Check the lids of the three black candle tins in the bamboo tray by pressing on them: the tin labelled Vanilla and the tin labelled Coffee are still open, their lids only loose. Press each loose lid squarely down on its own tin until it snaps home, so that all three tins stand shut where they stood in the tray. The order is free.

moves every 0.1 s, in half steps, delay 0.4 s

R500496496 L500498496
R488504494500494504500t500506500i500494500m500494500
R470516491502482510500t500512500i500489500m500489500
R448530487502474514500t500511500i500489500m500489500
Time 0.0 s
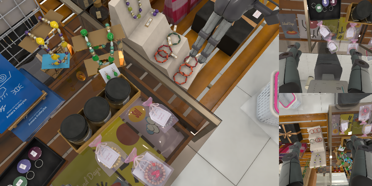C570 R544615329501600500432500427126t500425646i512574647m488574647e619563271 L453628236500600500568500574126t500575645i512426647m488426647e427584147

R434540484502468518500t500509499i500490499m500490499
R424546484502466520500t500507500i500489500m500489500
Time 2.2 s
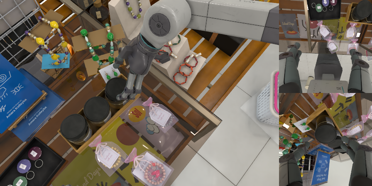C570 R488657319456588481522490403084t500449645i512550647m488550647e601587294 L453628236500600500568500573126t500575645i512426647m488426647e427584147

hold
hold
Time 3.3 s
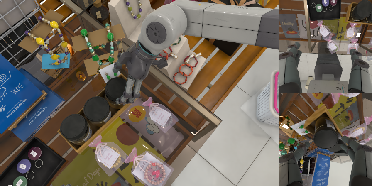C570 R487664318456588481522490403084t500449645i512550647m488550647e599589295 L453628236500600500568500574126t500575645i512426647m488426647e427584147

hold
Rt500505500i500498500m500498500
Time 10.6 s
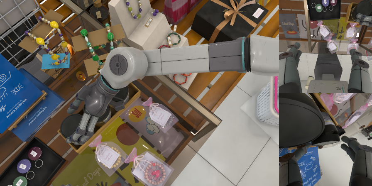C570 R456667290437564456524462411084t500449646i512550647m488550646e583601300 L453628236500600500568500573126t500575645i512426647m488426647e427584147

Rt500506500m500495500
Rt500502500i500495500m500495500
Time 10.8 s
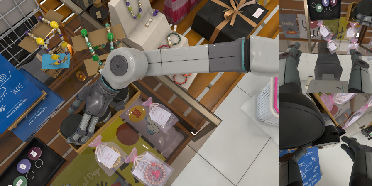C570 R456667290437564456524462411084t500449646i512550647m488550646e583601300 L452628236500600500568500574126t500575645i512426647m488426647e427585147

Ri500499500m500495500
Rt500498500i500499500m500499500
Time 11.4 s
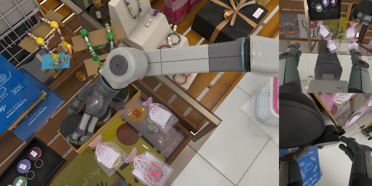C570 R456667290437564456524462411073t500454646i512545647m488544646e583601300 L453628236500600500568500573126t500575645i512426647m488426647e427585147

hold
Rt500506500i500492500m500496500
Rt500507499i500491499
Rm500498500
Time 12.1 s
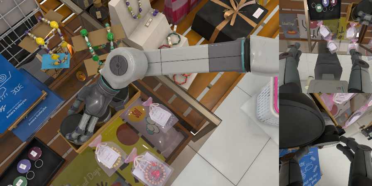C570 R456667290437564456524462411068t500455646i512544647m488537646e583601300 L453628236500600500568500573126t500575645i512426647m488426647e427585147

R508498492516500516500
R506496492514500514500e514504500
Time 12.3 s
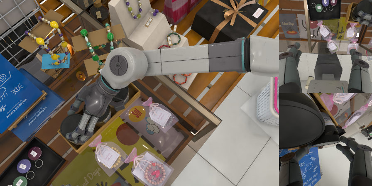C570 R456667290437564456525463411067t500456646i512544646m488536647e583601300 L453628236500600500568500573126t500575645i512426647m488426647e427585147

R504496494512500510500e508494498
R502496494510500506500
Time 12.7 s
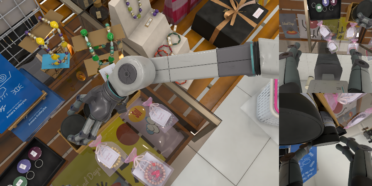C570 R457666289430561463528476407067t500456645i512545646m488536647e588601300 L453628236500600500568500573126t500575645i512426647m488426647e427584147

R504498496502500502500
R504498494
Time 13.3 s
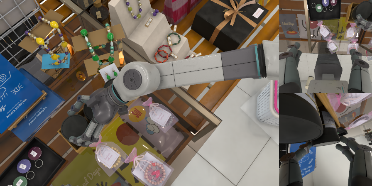C570 R457666289426559467529483406067t500456645i512544646m488536647e591601300 L453628236500600500568500573126t500575645i512426647m488426647e427584147

R502502496504500502500
R500500496504500504500
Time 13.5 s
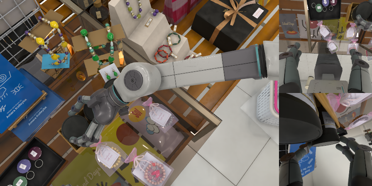C570 R458666289426559467529484406067t500456645i512544646m488536647e591601300 L453628236500600500568500573126t500575645i512426647m488426647e427584147

R500502498506500506500e500506502
hold
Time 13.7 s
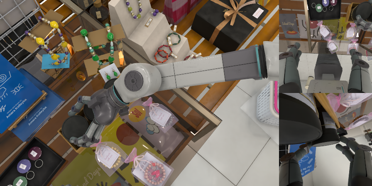C570 R458667289426559467529484406067t500456645i512544646m488536647e592601300 L452628236500600500568500573126t500575645i512426647m488426647e427584147

hold
hold
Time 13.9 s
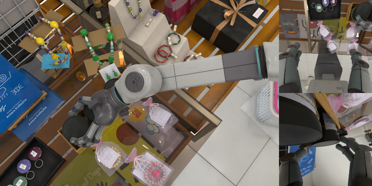C570 R458667288425559468529486405067t500456645i512544646m488536647e592602300 L453628236500600500568500574126t500575645i512426647m488426647e427585147

hold
hold
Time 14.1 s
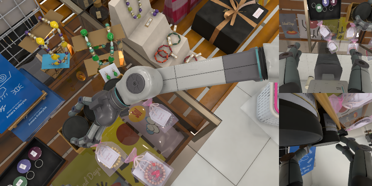C570 R458668289424557469530488405067t500456645i512544646m488536647e592602300 L453628236500600500568500574126t500575645i512426647m488426647e427584147

Rt500505500i500493500
Rt500502500i500498500
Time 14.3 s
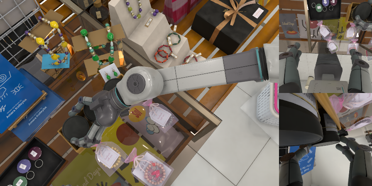C570 R458668289424557469530488405067t500456645i512544646m488536647e592602300 L453628236500600500568500573126t500575645i512426647m488426647e427584147

Rt500499500i500501500m500501500
Rt500499500i500501500m500502500
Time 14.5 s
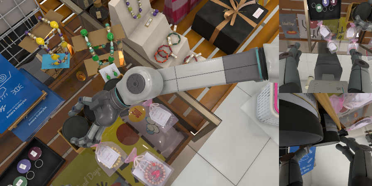C570 R458668289424557469530488405067t500456645i512545646m488536647e592602300 L452628236500600499568500574126t500575645i512426647m488426647e427584147

Rt500498500i500502500m500503500
Rt500497500i500502500m500503500
Rt500494500i500505500m500508500
Ri500505500m500512500
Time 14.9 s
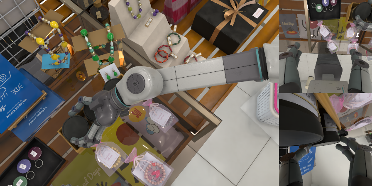C570 R458668289424557469530488405068t500455645i512546646m488536647e592602300 L453628236500600500568500574126t500575645i512426647m488426647e427584147

Rt500497500i500503500
Ri500500501
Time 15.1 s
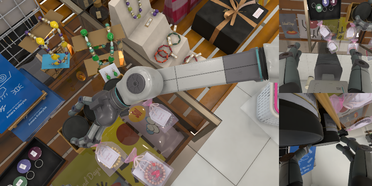C570 R458668289424557469530488405070t500454645i512547646m488537646e592602300 L453628236500600500568500573126t500575645i512426647m488426647e427584147

Ri500499500m500503500
hold
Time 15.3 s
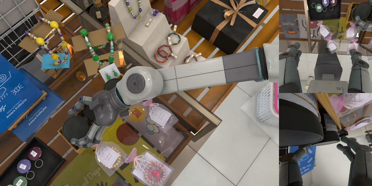C570 R458668289424557469530488405075t500452645i512548646m488539647e592602300 L453628236500600500568500573126t500575645i512426647m488426647e427584147

R500494496
R500478496
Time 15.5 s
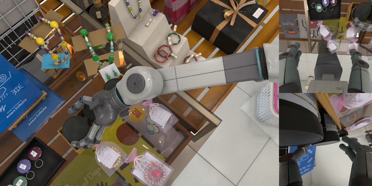C570 R458668289424557469530488405083t500449645i512551646m488547647e592602300 L453628236500600500568500573126t500575645i512426647m488426647e427584147

R500460496500502498500t500503500i500497500m500497500
R498452494500510488500t500509500i500492500m500492500
R498454492501518476500t500512500i500488500m500488500
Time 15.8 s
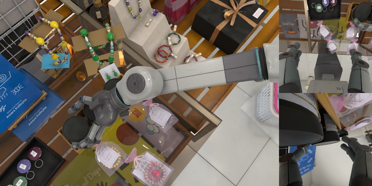C570 R458668289424557469530488405084t500449646i512550647m488550647e592602300 L453628236500600500568500574126t500575645i512426647m488426647e427584147

R496464492501520474500i500488500m500488500
R498474494501518476500t500506500i500488500m500488500
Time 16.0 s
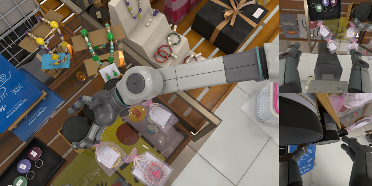C570 R458667289424557469530488405084t500449646i512550647m488550647e593601300 L453628236500600499568500574126t500575645i512426647m488426647e427584147

Rt500506500i500489500m500489500
R500494498500504494500t500510500i500495500m500495500
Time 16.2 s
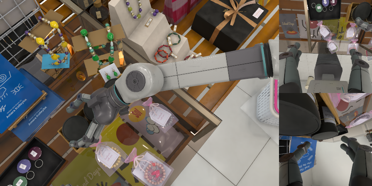C570 R458662289425560471526487404078t500452646i512547646m488547647e592596298 L453628236500600499568500574126t500575645i512426647m488426647e427584147

R502500500t500505500i500495500m500495500
Rt500505500
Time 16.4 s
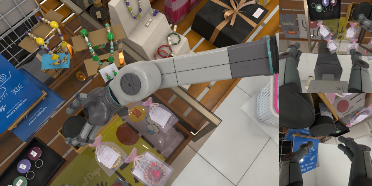C570 R457658288429567477518485403063t500459646i512540647m488540647e588585294 L453628236500600500568500574126t500575645i512426647m488426647e427584147

R502496498m500497500
Rt500506499i500495499m500495499
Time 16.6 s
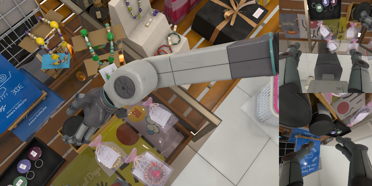C570 R457657288432571480513485402054t500462646i512533647m488533647e585579291 L452628236500600500568500573126t500575645i512426647m488426647e427584147

Rt500501500i500499500m500500499
R502496496i500501500m500501500
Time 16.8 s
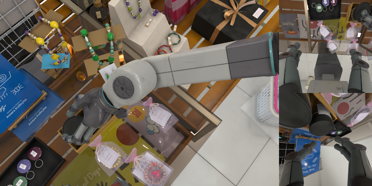C570 R457657288433571480512484402046t500468646i512531647m488531647e585578291 L452628236500600500568500573126t500575645i512426647m488426647e427584147

R502496496
hold
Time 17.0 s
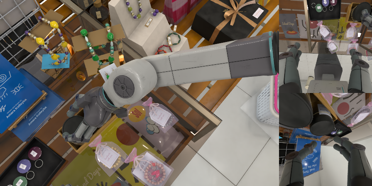C570 R457657288433571480512484402042t500469646i512529647m488529647e585578291 L453628236500600499568500573126t500575645i512426647m488426647e427584147

hold
R500518498502500500500
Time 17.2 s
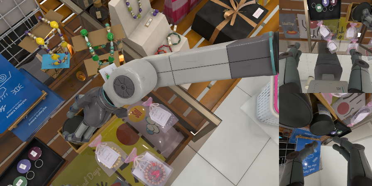C570 R457657288433571480512484402038t500472645i512527646m488526646e585578291 L453628236500600500568500574126t500575645i512426647m488426647e427584147

R500538500
R500542500
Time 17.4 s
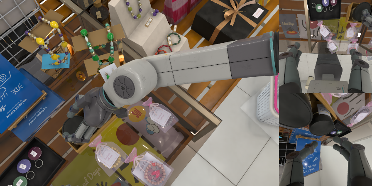C570 R458657288433571480512484402041t500470646i512528646m488528646e585578291 L452628236500600500568500574126t500575645i512426647m488426647e427584147

R500530500
R500520498
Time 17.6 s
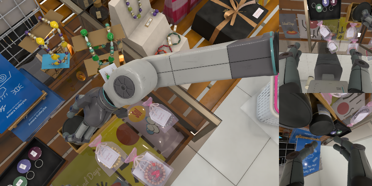C570 R457657288433571480512484402041t500470646i512528646m488528647e585578291 L452628236500600500568500574126t500575645i512426647m488426647e427584147

R502524496i500499500
R502528496
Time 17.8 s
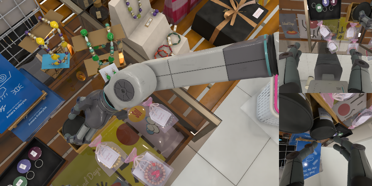C570 R457662288433572480512485402041t500470646i512529646m488528647e584580292 L452628236500600500568500574126t500575645i512426647m488426647e427584147

R502532496i500498501
R502536496t500498501
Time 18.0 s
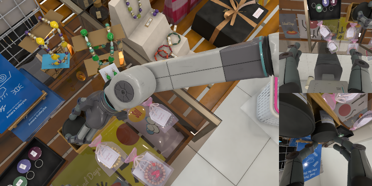C570 R457664289432571481512485402040t500472645i512530646m488528647e583582293 L453628236500600500568500574126t500575645i512426647m488426647e427584147

R502538494t500497501i500497501
Ri500496501
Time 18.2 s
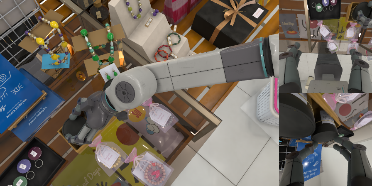C570 R457664289432571481512486402040t500472645i512530646m488528647e583583293 L453628236500600500568500573126t500575645i512426647m488426647e427584147

R502536494i500495501
R502524494t500496502
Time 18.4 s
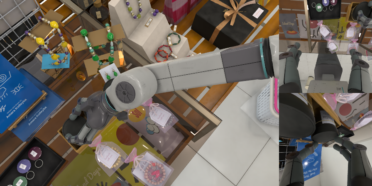C570 R457664289431570481512486402040t500472645i512531646m488528647e583583294 L453628236500600500568500573126t500575645i512426647m488426647e427584147

R502510494t500495502
R502492494i500494501
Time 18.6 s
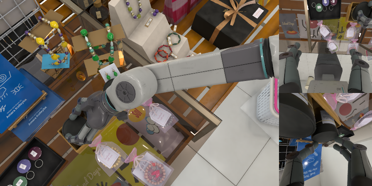C570 R457664289431570481512486402040t500472645i512531646m488528647e583584294 L453628236500600500568500573126t500575645i512426647m488426647e427584147

R506476496
R522468515t500496501
R541470533t500501500i500501500
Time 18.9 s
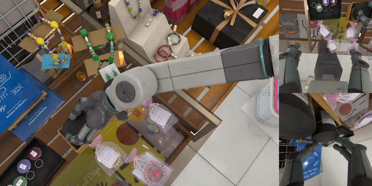C570 R457664289432570481513486402040t500472645i512531646m488528647e583583294 L453628236500600500568500573126t500575645i512426647m488426647e427584147

R553486545t500502499i500503499
R555500549
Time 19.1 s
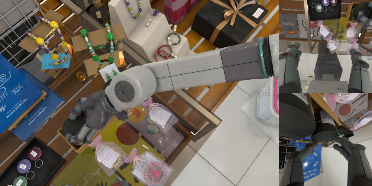C570 R457664289433571481513485402040t500471646i512529647m488528647e583582293 L452629236500600499568500574126t500575645i512426647m488426647e427584147

R543512543
R529516531t500501500i500501500
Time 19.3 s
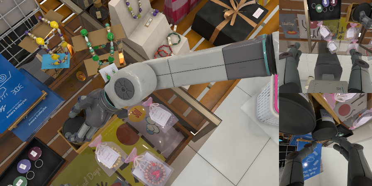C570 R458661290433572481512485402042t500468646i512525647m488528647e586580292 L452629236500600499568500574126t500575645i512426647m488426647e427584147

R514520514
R506522502
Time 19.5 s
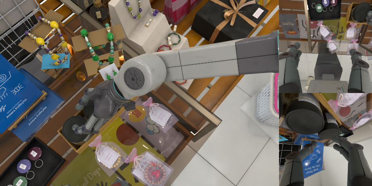C570 R464660295433571481512485402041t500469646i512526647m488528647e591581292 L453628236500600500568500573126t500575645i512426647m488426647e427584147

R500516496
hold
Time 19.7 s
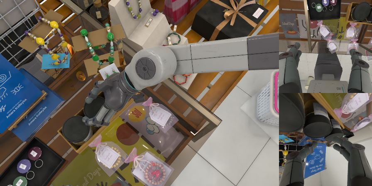C570 R469661300433571481512485402041t500470646i512528646m488528647e595583293 L453628236500600500568500573126t500575645i512426647m488426647e427584147

R502494494t500499500
R504476498
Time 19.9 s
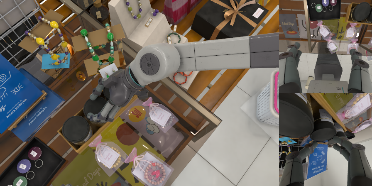C570 R471663302433571480512485402041t500470646i512528646m488528647e597585294 L453628236500600499568500574126t500575645i512426647m488426647e427584147

R520468516
R539474535
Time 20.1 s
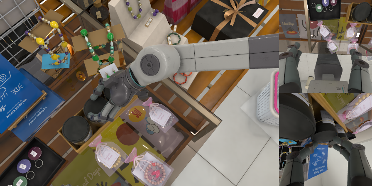C570 R471664303432571481512486402040t500471645i512528646m488528647e597586294 L453628236500600500568500573126t500575645i512426647m488426647e427584147

R553490547
R553498549
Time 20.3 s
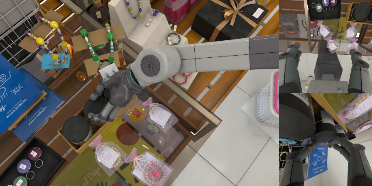C570 R471664303432571481512486402040t500471645i512528646m488528647e597585294 L453628236500600500568500573126t500575645i512426647m488426647e427584147

R543510541
R529516531
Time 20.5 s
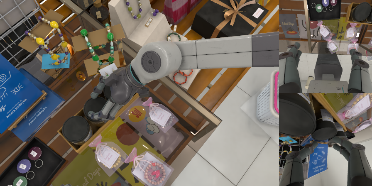C570 R472661304433572481512485402041t500470645i512528646m488528647e598584293 L452629236500600499568500574126t500575645i512426647m488426647e427584147

R516520514
R506520502
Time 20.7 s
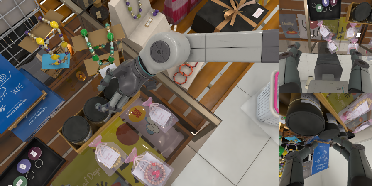C570 R478660309433571481512485402041t500470645i512528646m488528647e603585293 L452628236500600500568500573126t500575645i512426647m488426647e427584147

R500520496
R500522496
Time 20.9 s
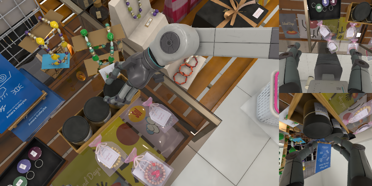C570 R482661314433571481512485402041t500470645i512528646m488528647e606587293 L453628236500600500568500574126t500575645i512426647m488426647e427584147

R502526496
R502532496t500499501
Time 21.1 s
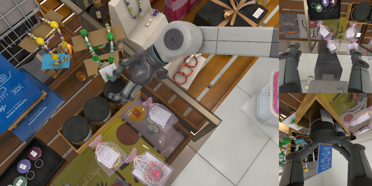C570 R484663316433571480513485402041t500470645i512528646m488528647e607589294 L453628236500600499568500573126t500575645i512426647m488426647e427584147

R500534494i500499501
R502536494
